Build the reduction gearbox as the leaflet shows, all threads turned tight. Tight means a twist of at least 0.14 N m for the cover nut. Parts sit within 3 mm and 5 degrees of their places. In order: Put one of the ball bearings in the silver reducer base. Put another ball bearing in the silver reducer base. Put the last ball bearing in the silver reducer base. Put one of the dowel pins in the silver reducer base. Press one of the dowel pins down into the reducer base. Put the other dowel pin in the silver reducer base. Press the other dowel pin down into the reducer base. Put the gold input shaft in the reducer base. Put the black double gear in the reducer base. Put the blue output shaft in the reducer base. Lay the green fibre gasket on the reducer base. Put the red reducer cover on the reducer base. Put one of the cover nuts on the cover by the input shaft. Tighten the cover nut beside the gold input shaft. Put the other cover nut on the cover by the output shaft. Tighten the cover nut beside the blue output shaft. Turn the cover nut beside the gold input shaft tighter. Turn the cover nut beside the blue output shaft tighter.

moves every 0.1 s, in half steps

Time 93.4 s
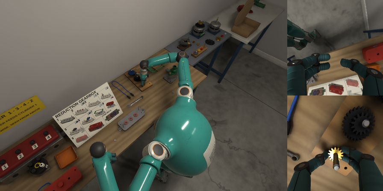C554 R505791498500600500522499598029t500477645i512522646m488522646e578718505 L451748315500600500407500463022t500520629i512481630m488481630e485713252

R500486500i500480493e502490498
R500472498e502482496
R498458494500498502500e502482496
R496456482500496500500e500490498
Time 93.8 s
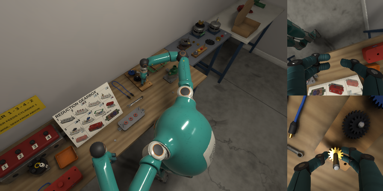C554 R505784497500600500521500598029t500477645i512522646m488522646e579715505 L451748315500600500407500463022t500520629i512481630m488481630e484714253

R485460454500490500500e480492498
R472470423498484500500e462494499
R464476403500478500500
R466484397500474498500
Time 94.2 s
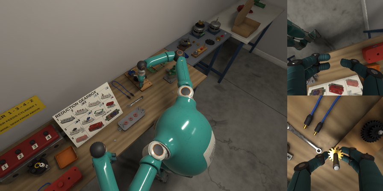C554 R499779481500600500508500600029t500477645i512522646m488522646e572714504 L451748315500600500407500463022t500520629i512481630m488481630e485713252

R464486393500470500500
R464488393500466500500
R464490393498464500500e414494478
R464492395498462500500e413490472
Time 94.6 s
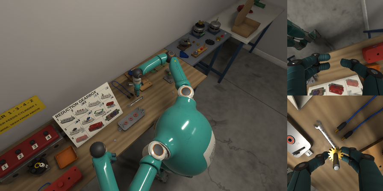C554 R491776458500600500483500599029t500477645i512522646m488522646e555714501 L451748315500600500407500463022t500520629i512481630m488481630e485713252

R464494395500462500500
R464496395500462500500
R462494395498462500500
R464496395498464500500
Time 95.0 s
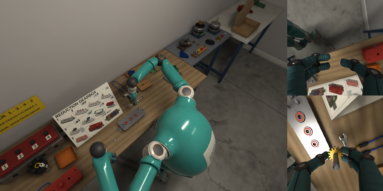C554 R484775438501600500459500591029t500477645i512522646m488522646e535714493 L451748315500600500407500463022t500520629i512481630m488481630e485713252

R466498395500466502500e415496436
R464500393500468502500
R464502395498472500500
R464508399498476500500
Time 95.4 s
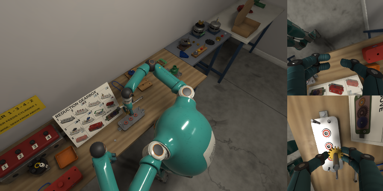C554 R475776412501600500437500578029t500477645i512522646m488522646e517714478 L451748315500600500407500463022t500520629i512481630m488481630e484713253

R470518419500482500500
R479528440500488502500
R489532468498494502500
R498530490
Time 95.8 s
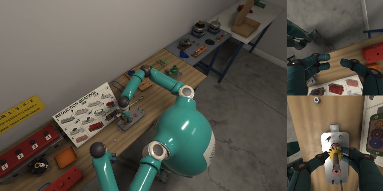C554 R471782401500600500431500572029t500477645i512522646m488522646e508718467 L451748315500600500407500463022t500520629i512481630m488481630e484713253

R500518500
hold
hold
hold
R498508500502500500500
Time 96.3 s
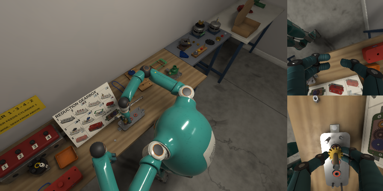C554 R472783402500600500431500572029t500477645i512522646m488522646e508719467 L451748315500600500407500463022t500520629i512481630m488481630e485713252

R498516500504500502500
R500520500
R500518498
R500516498
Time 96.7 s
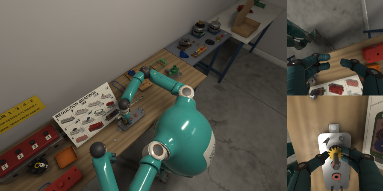C554 R471787402499600501431498572028t500477645i512522646m488522646e507721466 L451748315500600500407500463022t500520629i512481630m488481630e485713252

R500514500
R500510500
hold
hold
Rt500513496i500489497m500489497
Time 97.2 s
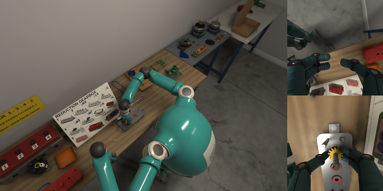C554 R471789402499600501431498572028t500477645i512522646m488522646e507722466 L452748315500600500407500463022t500520629i512481630m488481630e485713253

R498498500t500499500i500499500m500499500
R498496500t500499500i500501500m500501500
R500494500
R500486500t500500499i500502500m500502500e502486500
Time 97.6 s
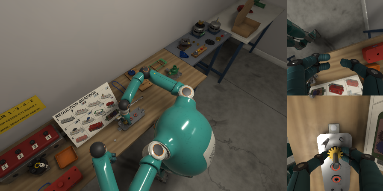C554 R471789402499600501431498572033t500474645i512524647m488523646e507722466 L451748315500600500407500463022t500520629i512481630m488481630e485713252

R500478500t500498500i500503500m500502500e502480498
R500468500t500493500i500507500m500507500
R500458500t500496501i500505500m500505500
R502440506500502500500t500489500i500511500m500512500
